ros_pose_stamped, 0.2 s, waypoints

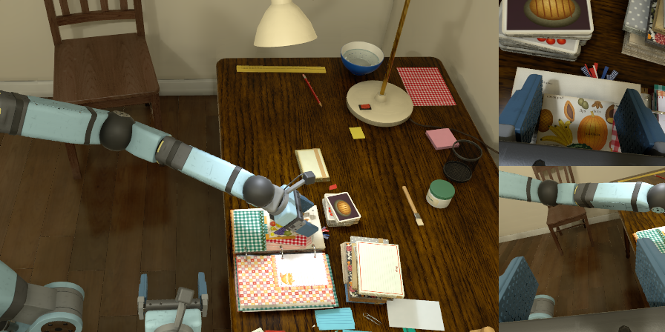R 555 -108 261, -3 100 -7, 100 2 -5, 94. L 883 203 47, 78 -1 -63, -1 -100 0, 70. Camera 612 -672 1169, 9 69 -72, 100 -8 5
right_pose: {position: {x: 0.5551, y: -0.1084, z: 0.2611}, orientation: {x: -0.524, y: -0.510, z: -0.462, w: 0.502}}
right_gripper: {position: 0.0940}
left_pose: {position: {x: 0.8829, y: 0.2032, z: 0.0475}, orientation: {x: 0.903, y: -0.003, z: 0.429, w: 0.004}}
left_gripper: {position: 0.0697}

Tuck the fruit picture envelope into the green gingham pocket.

right_pose: {position: {x: 0.5551, y: -0.1084, z: 0.2611}, orientation: {x: -0.524, y: -0.511, z: -0.462, w: 0.502}}
left_pose: {position: {x: 0.8766, y: 0.2029, z: 0.0445}, orientation: {x: 0.903, y: -0.003, z: 0.429, w: 0.004}}
left_gripper: {position: 0.0657}
